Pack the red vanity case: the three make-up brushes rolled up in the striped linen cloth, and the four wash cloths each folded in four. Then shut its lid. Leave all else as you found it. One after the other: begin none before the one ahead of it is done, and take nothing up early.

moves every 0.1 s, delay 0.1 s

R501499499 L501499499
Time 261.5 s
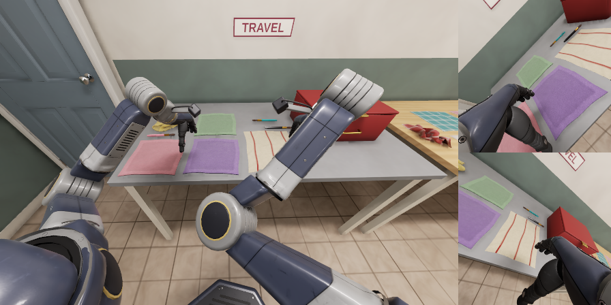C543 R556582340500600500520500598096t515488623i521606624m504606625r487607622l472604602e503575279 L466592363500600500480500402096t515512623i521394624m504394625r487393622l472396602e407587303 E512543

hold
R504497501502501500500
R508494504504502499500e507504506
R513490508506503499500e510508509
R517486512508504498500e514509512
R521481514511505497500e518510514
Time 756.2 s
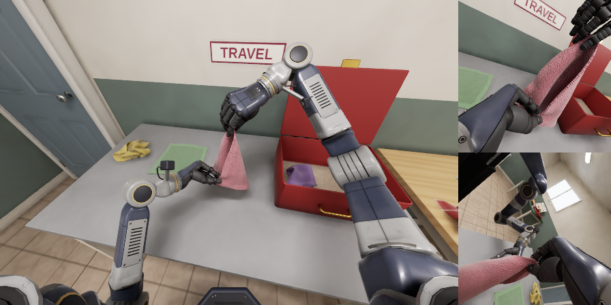C542 R505566341456589513428474436000t519544624i522556627m503545625r487547622l472549609e583573308 L493608331586550499498501400000t516463625i522450626m508451626r487453622l472451610e439639251 E500542

R500501498499515500500 L492498502502501505500
R501501498499515500500 L492498502501501505500
R501501499499516499500 L493498502501501505500
R500502499499516499500 L493498502501501504500
R500502498499515500500 L492498502501501504500
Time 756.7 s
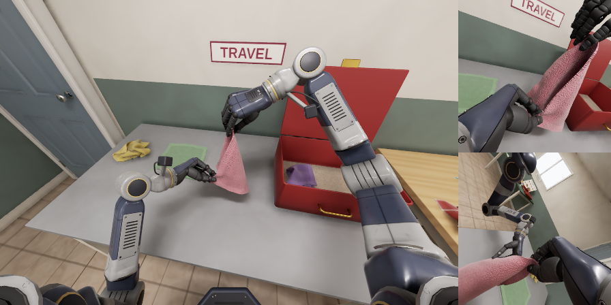C542 R506567342463590524412474461000t519544624i522556627m503546625r487547622l472549609e590577305 L489607333581558499496503400000t516463625i522450626m508451626r487453622l472451610e435637255 E500542

R500502498499515500500e513499493 L492498501502501505500
R501502499499515500500 L492498502502501505500
R501501499498515500500 L493497502502501505500
R501502499498515500500 L493497502502501506500
R500502499498515500500 L493497502502501506500
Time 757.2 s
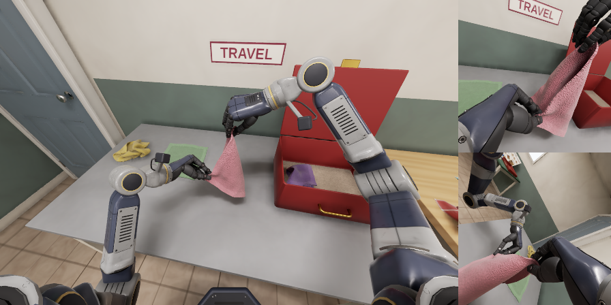C542 R506568342471591530404473489000t519544624i522556627m503546625r487547622l472549609e596577301 L485607334576566499494506400000t516463625i522450626m508451626r487453622l472451610e431635260 E500542

R500503499497516501500 L493497502502501506500
R501503499497516501500 L493496502503501506500
R501503499498515501500 L493496502503502506500
R501503499498515501500 L493495503502502506500
R501503499497515500500e506492497 L493495503502501506500e488492510
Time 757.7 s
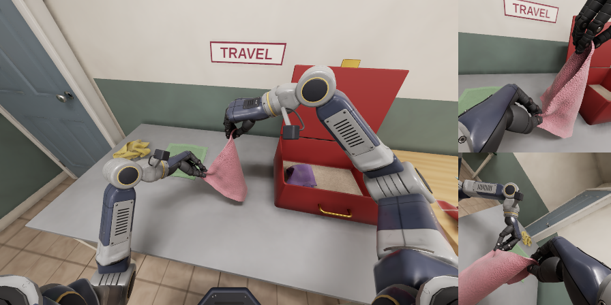C542 R507571342479592534406472518000t519544624i522556627m503546625r487547622l472549609e600576299 L480606336567574500490509401000t516463625i522450626m508451626r487453622l472451610e427632265 E500542

R501504499497515500500 L493495502503501506500
R502504499497515501500 L492495502503501506500
R502504499497515501500 L493494502502501506500
R502505499498515501500 L493494503502501507500
R501506499498515501500 L493494503503501507500
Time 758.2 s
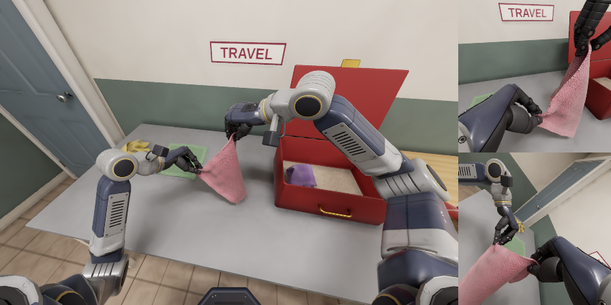C542 R508573342488594533416473546000t519544624i522556627m503546625r487547622l472549609e602572298 L476603338558581503487513402000t516463625i522450626m508451626r487453622l472451610e422628270 E500542

R502505500497516502500e500492501 L493493502504501508500
R502506499497515502500e500493501 L493492502504501509500
R503506499497515503500e499495501 L493491502504501509500
R503507499497515503500 L493490502505501510500
R503509499498515503500 L494489502505501510500
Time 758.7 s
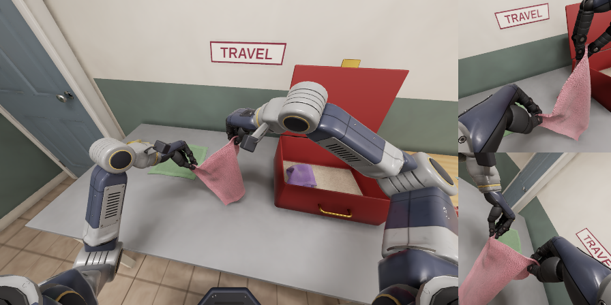C542 R510577343493595530434473570000t518544624i522556627m503546625r487547622l472549609e601568299 L471599341544589508483517403000t516463625i522450626m508451626r487453622l472451610e417622275 E500542

R503509499498515503500 L494489502505501510500
R503509499497515503500 L494489502505500510500
R504511499497514503500 L494488501505500510500
R505512499498514504500 L495488500505500511500
R505512499498513504500 L497488500505500512500
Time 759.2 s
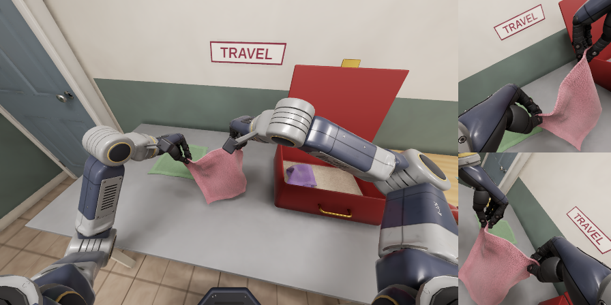C542 R512583343495596527458473587000t518544624i522556627m503546625r487547622l472549609e599569300 L467593342526595517478523405000t516463625i522450625m508451626r487453622l472451610e413614282 E500542

R505513499498512504500e498505501 L497489500505499513500
R504511499499509504500e501503499 L498491499505499511500
R503507498499506503500e502504499 L499494498504500507500
R502503498499503501500e500503500 L500496499502500504500
hold
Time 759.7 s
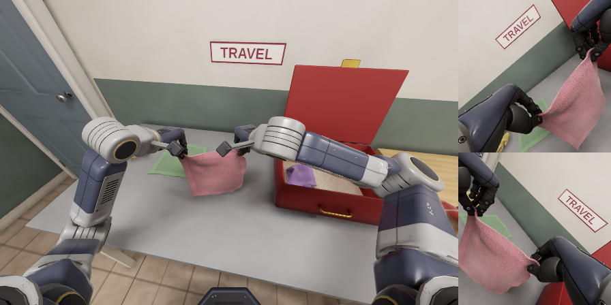C542 R514589342493596525476474593000t518544624i522556627m503546625r487547622l472549609e599572300 L465589343508597525474526407000t516463625i522450625m508451626r487453622l472451610e411608286 E500542

R500500499
hold
hold
hold
hold
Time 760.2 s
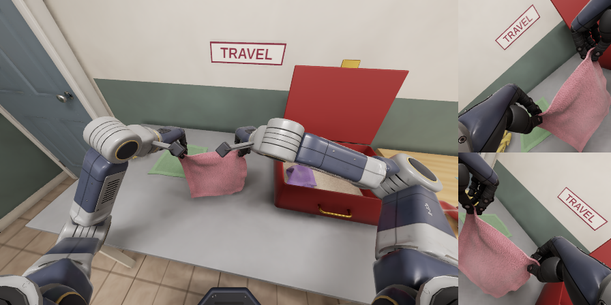C542 R514589342494597525476474593000t518544624i522556627m503546625r487547622l472549609e599572300 L465589343507597525474526407000t516463625i522450625m508451626r487453622l472451610e411608286 E500542

hold
hold
hold
hold
hold
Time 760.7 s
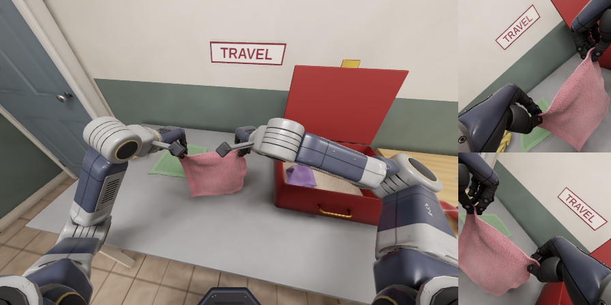C542 R514589342494597525476474593000t518544624i522556627m503546625r487547622l472549609e599572300 L465589343507597525474526407000t516463625i522450625m508451626r487453622l472451610e411608286 E500542

hold
hold
hold
hold
hold
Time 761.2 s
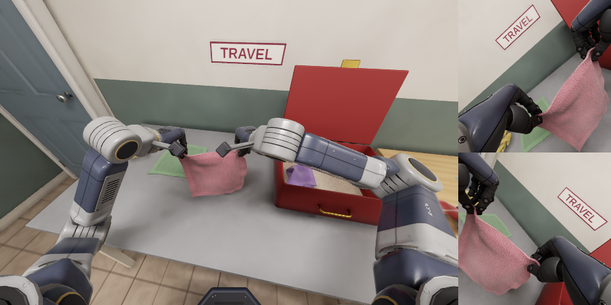C542 R514589342494597525476474593000t518544624i522556627m503546625r487547622l472549609e599572300 L465589343507597525474526407000t516463625i522450625m508451626r487453622l472451610e411608286 E500542

hold
hold
hold
hold
hold
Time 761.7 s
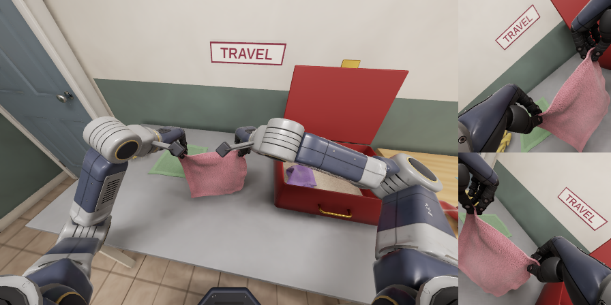C542 R514589342494597525476474593000t518544624i522556627m503546625r487547622l472549609e599572300 L465589343507597525474526407000t516463625i522450625m508451626r487453622l472451610e411608286 E500542

hold
hold
hold
hold
hold
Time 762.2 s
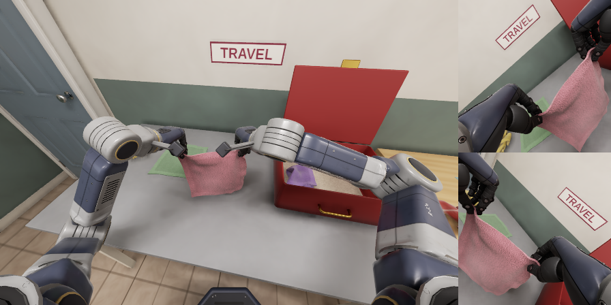C542 R514589342494597525476474593000t518544624i522556627m503546625r487547622l472549609e599572300 L465589343507597525474526407000t516463625i522450625m508451626r487453622l472451610e411608286 E500542

hold
R502500506 L499500505
R503500512 L498501511
R503503512 L498503511
R503506507 L498505507
R501510498500500501500 L499510498
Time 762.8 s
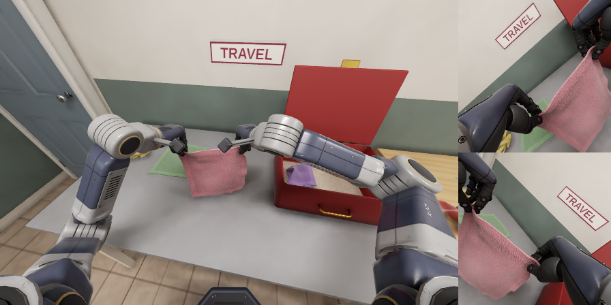C542 R515590347494597525475474593000t518544624i522556627m503546625r487547622l472549609e599574299 L464591347507597525474526407000t516463625i522450625m508451626r487453622l472451610e412609286 E500542

R500514490 L500514489
R500513485 L500513484
R501510482 L501510483e498512487
R501510481e503503497 L500509482e498510487
R500509482 L500509482e500512487
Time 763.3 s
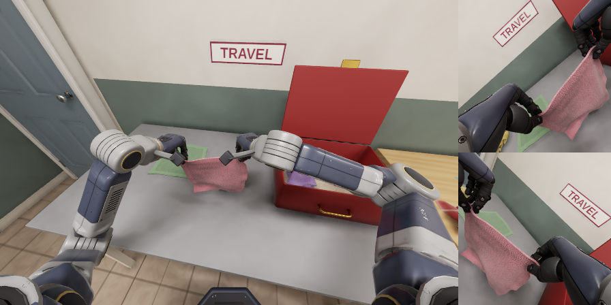C542 R515597341493596525476474593000t518544624i523556627m503546625r487547622l472549609e601578298 L464597341507597525474526407000t516463625i522450625m508451626r487453622l472451610e412616279 E500542

R500509482 L500510482e502512486
R500510482 L500510482500500500500
R500511483 L500510483
R500512484 L500511484
R501512484 L501512484
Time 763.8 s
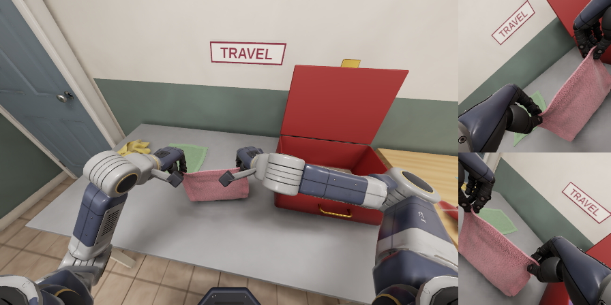C542 R515603332493596525476474593000t518544624i523556627m503546625r487547622l472549609e601581297 L464603332507596525475526407000t516463625i522450625m508451626r487453622l472451610e414623269 E500542

R501512485 L500513484
R500513485 L500514485
R500514485e500505498 L500514485
R500514486 L500514486
R500514486 L501514487
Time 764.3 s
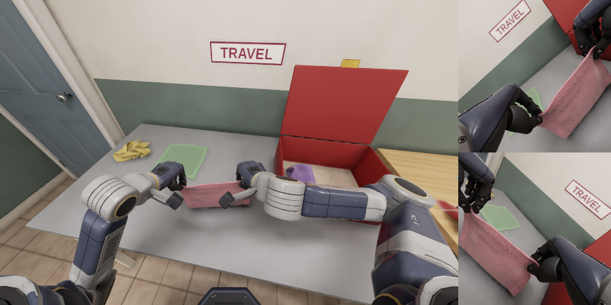C542 R515610324493596525476474593000t518544624i523556627m503546625r487547622l472549609e602585295 L464610324507597525475526407000t516463625i522450625m508451626r487453622l472451610e421632256 E500542

R500515487 L501515487
R500515487 L500516486
R500516487 L500516487
R500515488 L500515488
R500512491e500503498 L501511491
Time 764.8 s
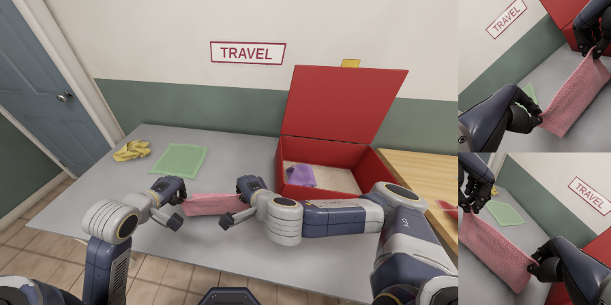C542 R515619317493596525476474593000t518544624i523556627m503546625r487547622l472549609e601591293 L464619317507597525475526407000t516463625i522450625m508451626r487453622l472451610e444640237 E500542

R500508494 L501508494
R500504497
hold
hold
hold
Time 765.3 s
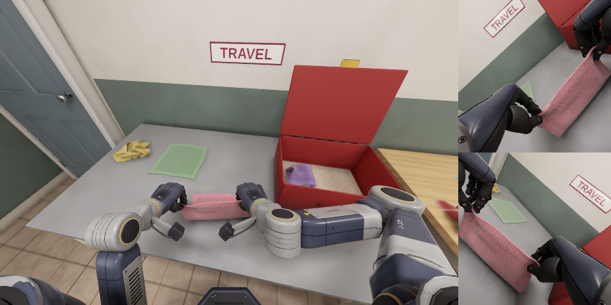C542 R515622315493597525476474593000t518544624i523556627m503546625r487547622l472549609e601591293 L464622316507597525475526407000t516463625i522450625m508451626r487453622l472451610e457640232 E500542

L500500498
hold
hold
hold
R500502502499500499500 L500501504499500500500
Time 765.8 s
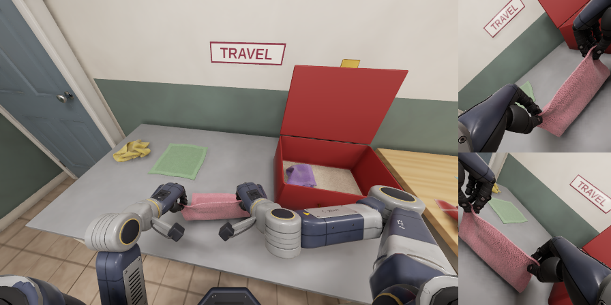C542 R515622315493597525476474593000t518544624i522556627m503546625r487547622l472549609e601591293 L464622315507597525475526407000t516463625i522450625m508451626r487453622l472451610e458640232 E500542

R501504506498500499500 L500504509498500500500e460502511
R501506510497500499500 L500507512497500500500e446499515
R501508511497500499500 L500509514496500501500e444494519
R501509512496500499500 L501508516496500501500
R502510512496500499500 L501508517497500501500
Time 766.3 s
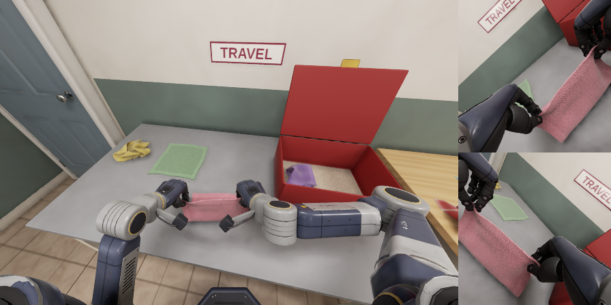C542 R516626320495598520475479595000t518544624i523556627m503546625r487547622l472549609e603591292 L465626322506598519474520406000t516463625i522450625m508451626r487453622l472451610e433638241 E500542

R502510512496500499500 L501509516496500501500
R501511511495500499500 L502510515496500501500
R501511511495500499500 L501511515496500501500
R501511512496500499500 L501511515495500501500
R501511512496500499500e497496503 L501511514495500502500
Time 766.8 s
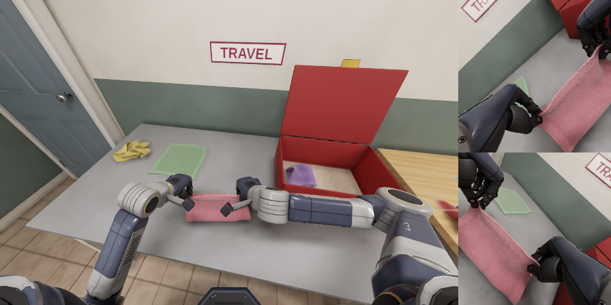C542 R516632327497599511475488596000t518544624i523556627m503546625r487547622l472549609e603591291 L465632331504599511474512404000t516463625i522451625m508451626r487453622l472451610e423634252 E500542

R501512511495500498500 L501513513496500502500
R501513511495500498500 L501513512496500501500
R500513510495500499500 L501513511496500501500
R500514509496500499500 L501514511496500501500
R501514508496500499500 L500515510495500501500
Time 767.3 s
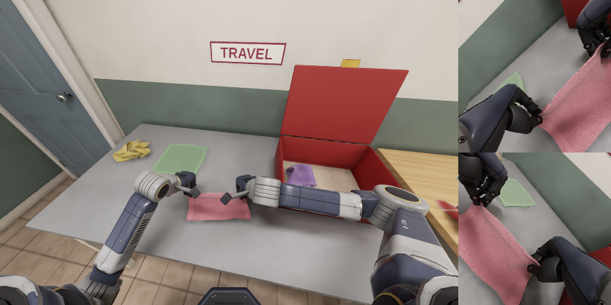C542 R517640333500600502474498597000t518544624i523556627m503546625r487547622l472549609e602591293 L466639338501600502474502404000t516463625i522451625m508451626r487453622l472451610e421631259 E500542

R501515508495500499500 L500516509495500502500
R500515507496500499500 L501516508496500502500e497495509
R500512505497500499500 L501513506497500501500e497496507
R500508503498500499500 L500509503498500500500
R500503501499500500500 L500504501
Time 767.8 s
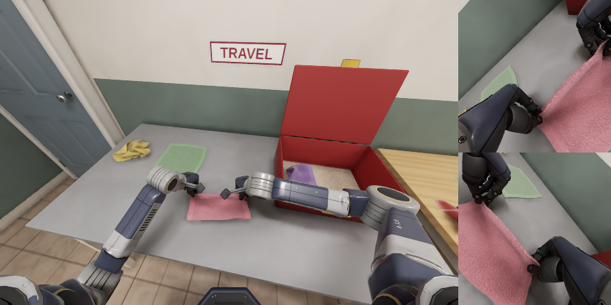C542 R517648337502600494474506596000t518544624i522556627m503546625r487547622l472549609e599593294 L466648342499600494474493404000t516463625i522451625m508451627r487453622l472451610e420629263 E500542

hold
L500499499
hold
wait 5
Rt501529484i497479490m501494495r500502500l500502500 Lt503467484i497517492m497511494r500498500l500499500
Rt499512493i498491495m501505498r500509501l499507501 Lt501483492i499504497m497500497r500492500l499494500
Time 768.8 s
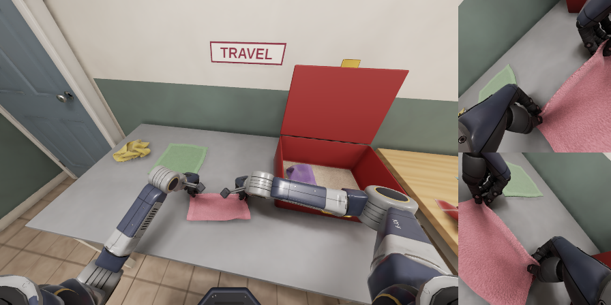C542 R517648337502600494474507596000t518544624i522556627m503546625r487547622l472549609e599593294 L466648342499600493474493404000t516463625i522451625m507450627r487453622l472451610e420630263 E500542

Rt497491499i499508499m500515500r499516501l499517501 Lt500502499i499488501m497488499r499484500l499482501
Rt497482501i499510499m500517501r499516500l500518500 Lt499510500i500484501m500486500r500483500l500479500
Rt496478502i499508499m501517502r500511499 Lt500513501i499482500m500484499l501488500
Rm501513501r501506499l501506499 Li499490499m500491500r501493500l502495499
Rt499495500i500501499m501505500r501503500 Lt500504500i499497499m500496499
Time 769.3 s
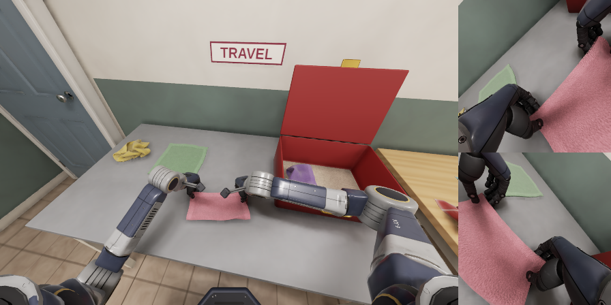C542 R517648337502600494474507596025t515526624i521567625m504565625r487565621l472568609e599593294 L466648342499600493474493404025t515472625i521432626m504433625r487434622l472432610e420630263 E500542

Rt500501500i500499500 Li500502500
Ri500499500m500499500 Lm500501500
Rm500499500
hold
hold
R500492502t500491500i500509500m500508500r500509500l500509500 L499492502t500502500i500497500m500497500r500497500l500497500
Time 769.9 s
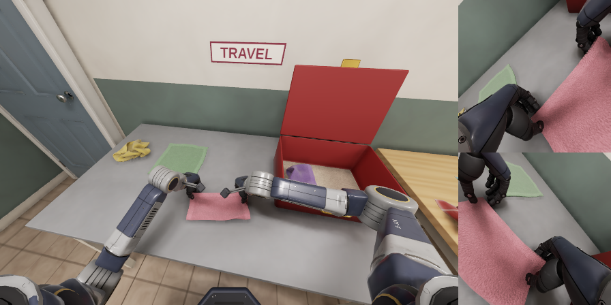C542 R517648337502600494474507596024t515527624i521566625m504567625r488566622l472569609e599593294 L466648342499600493474493404024t515473624i521434626m504434625r488433622l473431609e420629263 E500542

R501485505t500489500i500511500m500511500r500511500l500511500e500489505 L498484504500500501500
R501480506500497500500r500510500 L497478506501500501500t500502500
R500478505501493500500 L494476506502500500500
R500478504502489501500 L492475506503500499500
R501480502502486501500 L490476505504500499500
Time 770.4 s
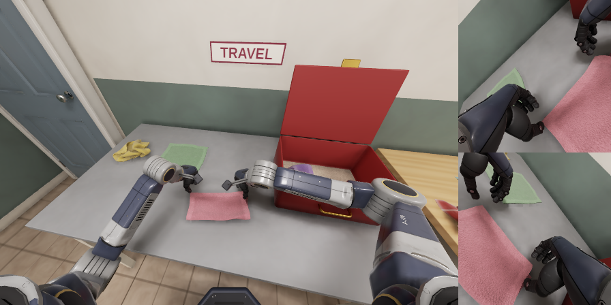C542 R517638340502600495465505593046t515517624i521577625m504578625r488578622l472580609e602586295 L463637346499600496474496404029t515475624i521431626m504431625r488430622l473428609e417625269 E500542

R501482501502485501500 L488478505504501499500
R500484501502486502500e509489496 L486480506504500499500
R500486501502486502500 L485481506504500499500
R501487500502486501500 L486482505504500499500
R500488499501486501500 L487484504503500499500
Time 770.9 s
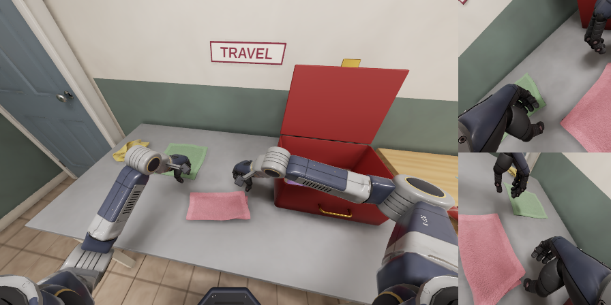C542 R517629341501600499440501580046t515516624i521577625m504578625r488578622l472580609e607581292 L456626350501600504474504404029t515475624i521431626m504431625r488430622l473428609e413621271 E500542

R499489499501485501500 L487485505502500499500e491491503
R499489500501485501500 L487485505502500500500
R498490499501486501500 L487486505502500500500
R498491499500486500500 L488487505502500499500
R497491499500485500500 L488487504502500499500
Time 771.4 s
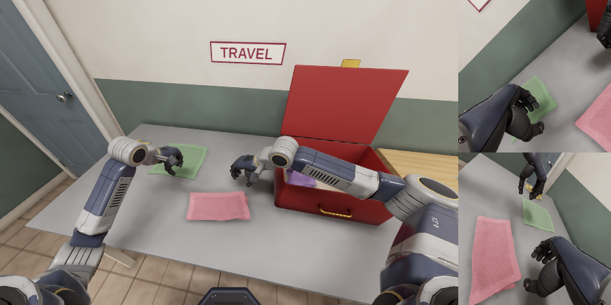C542 R516624341499600500420499561046t515516624i521577625m504578625r488578622l472580609e608579291 L449618353502600507473508404029t515475624i521431626m504431625r488430622l473428609e409617273 E500542

R497491498500485501500e497498503 L487487504502500500500
R496492498500485501500e496498504 L487488504502500500500
R496492498501485500500 L487489504
R496494498501486500500 L488490504502500499500
R496495497500486501500 L488491504
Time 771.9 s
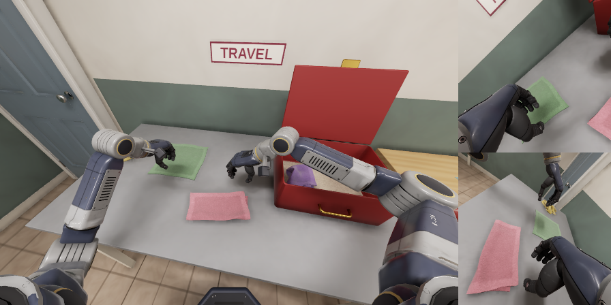C542 R514620341498600501407498536046t515516624i521577625m504578625r488578622l472580609e606579293 L442612356503599511474511404029t515475624i521431626m504431625r488430622l473428609e406615273 E500542

R495495497500486501500 L488492504502500500500
R496496498500489500500 L490494502502500500500
R497498498500492500500 L493496501
R499499498 L497497500
hold
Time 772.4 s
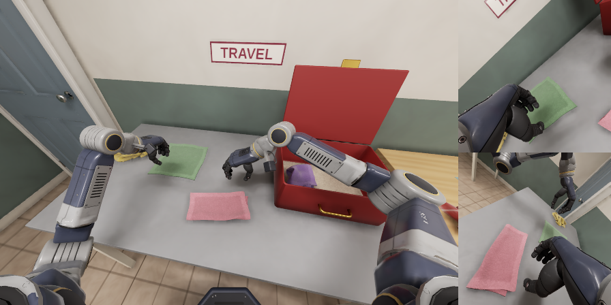C542 R512618340497600500402497518046t515516624i521577625m504578625r488578622l472580609e603580295 L437609358503599513474513404029t515475624i521431626m504431625r488430622l473428609e405613273 E500542

hold
hold
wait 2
R495503496500498500500
R490506493500497500500
R485510491500496500500e492502506
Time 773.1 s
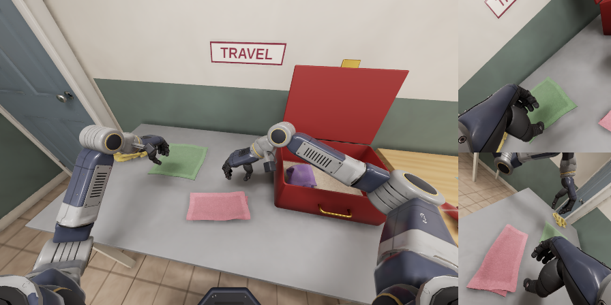C542 R511619339497600500401497516046t515516624i521577625m504578625r488578622l472580609e602581296 L437609358503599513474513404029t515475624i521431626m504431625r488430622l473428609e405613273 E500542

R482513489500495500500
R483515489500495500500
R484516489501495500500
R485518490501495500500
R486518491500495500500
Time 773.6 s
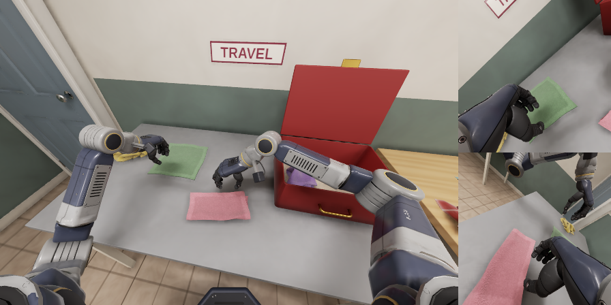C542 R502627334498600500400498507046t515516624i521577625m504578625r488578622l472580609e596585299 L437609358503599513474513404029t515475624i521431626m504431625r488430622l473428609e405613273 E500542

R488519492500495500500
R490519491500496500500e492508502
R491521491e493508501
R492522493e494511499
R495523495e494513498
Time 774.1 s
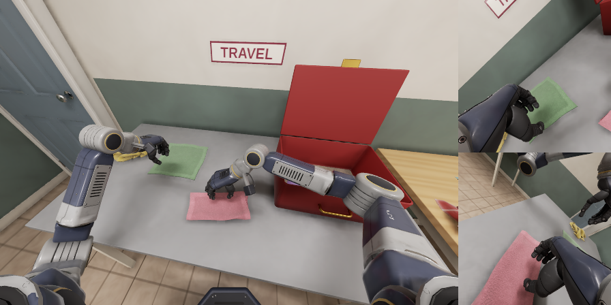C542 R495639330498600500400498501046t515516624i521577625m504578625r488578622l472580609e592590300 L437609358503599513474513404029t515475624i521431626m504431625r488430622l473428609e405613273 E500542

R498522497e496512497
R500518498e498509497
R500513498
R500506499
hold
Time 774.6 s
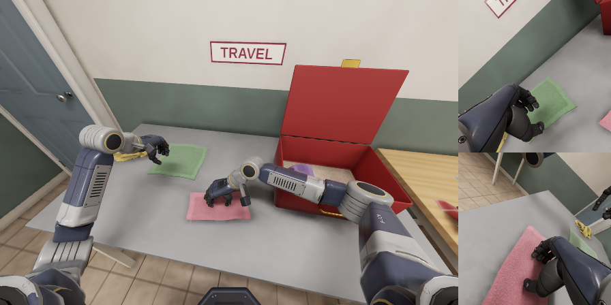C542 R494649329498600500400498501046t515516624i521577625m504578625r488578622l472580609e591595298 L437609358503599513474513404029t515475624i521431626m504431625r488430622l473428609e405613273 E500542

hold
hold
R501501499
R501502499
R501503499
R501503499
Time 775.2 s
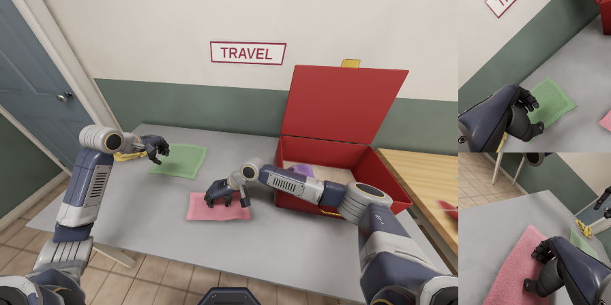C542 R494650329498600500400498501046t515516624i521577625m504578625r488578622l472580609e591595298 L437609358503599513474513404029t515475624i521431626m504431625r488430622l473428609e405613273 E500542

hold
Rt501500500
R501502499500499500500
hold
R500501499500500500500
hold
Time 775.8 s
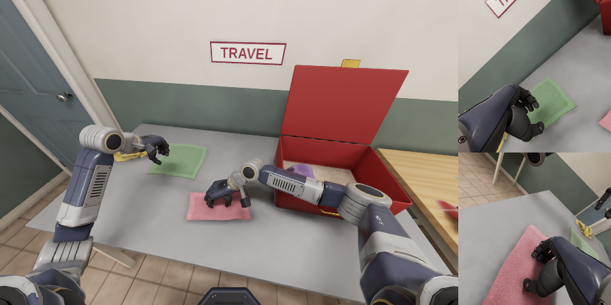C542 R494650329498600500400498500046t515516624i521577625m504577625r488578622l472580609e591596298 L437609358503599513474513404029t515475624i521431626m504431625r488430622l473428609e405613274 E500542

Rt500504500i500496500m500496500r500496500l500496500
R501502499t500505500r500495500l500495500
Ri500495500m500496500r500495500
Rt500505500i500495500m500496500r500495500l500495500
Rm500496500r500495500l500495500
R501503499t500504500i500495500m500496500r500495500l500495500
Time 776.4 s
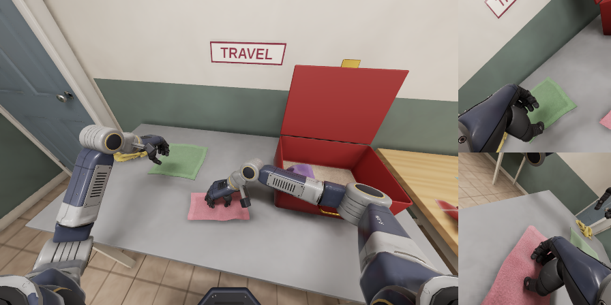C542 R494650329498600500400498500037t515520624i521571625m504572625r488571622l472572609e591596298 L437609358503599513474513404029t515475624i521431626m504431625r488430622l473428609e405613274 E500542

Rt500505500i500495500m500496500r500495500l500495500
R501502499i500495500m500496500r500495500l500495500
Rt500505500i500495500m500496501r500495500l501495500
Rt500506500i500495500m500496501r500495500l501494500
Rt500506500i500495500m500496500r500495500l500495500
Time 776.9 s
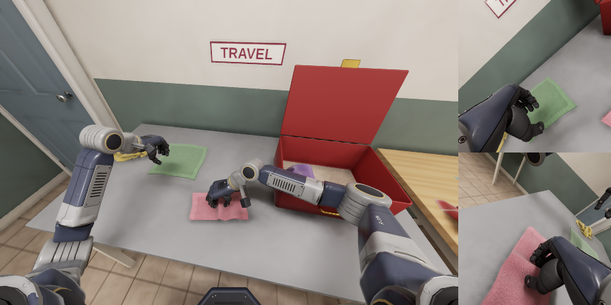C542 R494650329498600500400498500027t515524625i521565626m504566625r488563622l473565609e591596298 L437609358503599513474513404029t515475624i521431626m504431625r488430622l473428609e405613274 E500542

Rt500506500i500494500m500495500r500495500l500495500
R501502499t500506500i500494500m500495500r500494500l500495500
Rt500507500i500494500m500495500r500494500l500495500
Rt500507500i500494500m500495500r500494500l500495500
Rt500508499i500493499m500495500r500494500l500495500
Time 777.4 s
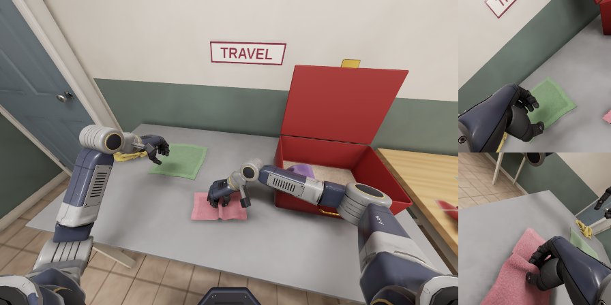C542 R494650329498600500400498500014t514530625i521558626m504559625r488555622l472557609e591596298 L437609358503599513474513404029t515475624i521431626m504431625r488430622l473428609e405613274 E500542

Rt501509499i500492499m500495500r500494499l500494500
R501502499t501504499i500492499m500494500r500494499l500494500
Ri500493499m500494500r500495499
Ri500492498m500494499
Ri500496499m500493499
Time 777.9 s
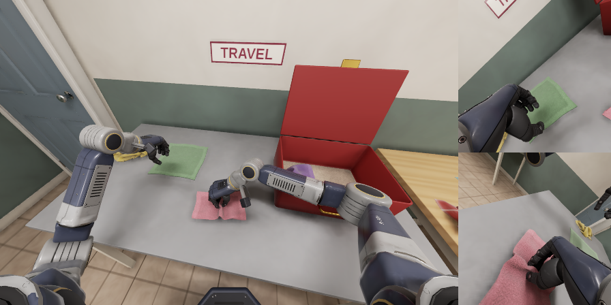C542 R494650329497600500400497500008t514529626i522552626m504553626r487548622l472549609e591596298 L437609358503599513474513404029t515475624i521431626m504431625r488430622l473428609e405613274 E500542

Rt501507499i499496499m500495499
Rt502520494i498490496m500495497
Rt504533488i498483493m501492495
Rt506542481i498478490m501490494
hold
Ri500478490
Rm500489494
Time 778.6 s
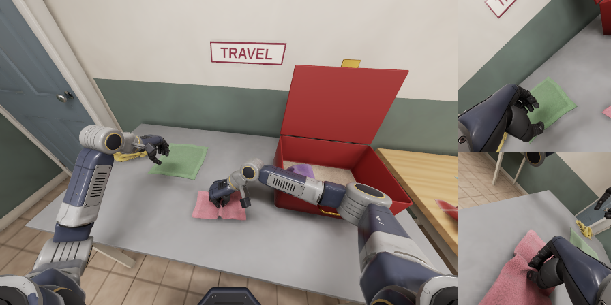C542 R494650329498600500400498500003t514533625i520550626m504551626r487548622l472549609e591596298 L437609358503599513474513404029t515475624i521431626m504431625r488430622l473428609e405613274 E500542

hold
Ri498478489
Rt506539481
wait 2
R500502499
hold
Rm503490495
R501502499
R500498499t506538482
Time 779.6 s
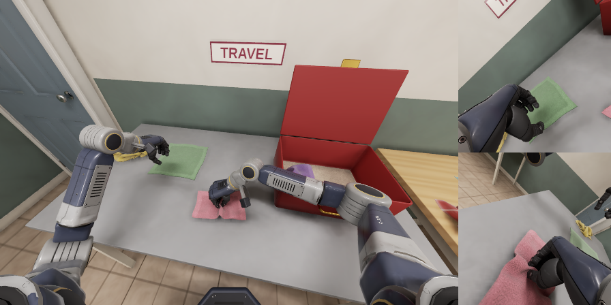C542 R494650329498600500400498500002t514533625i521550626m501551625r487547621l472549609e590596298 L437609358503599513474513404029t515475624i521431626m504431625r488430622l473428609e405613274 E500542

R500492499t506537484i497479490
R501485499t505536484
R501475499t505535485i497480491m503491496
R502468499m503490496
R502465499e503482506
